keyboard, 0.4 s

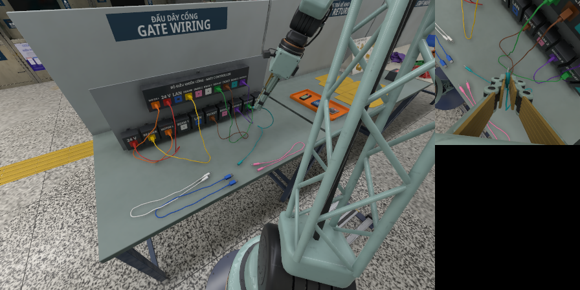R 195 402 682, -29 96 6, 27 2 96, 10. Base. Head -29 44. Camera 630, 0 70 71, 100 0 0

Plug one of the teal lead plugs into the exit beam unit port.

> d60 r42 w85 e20 x10
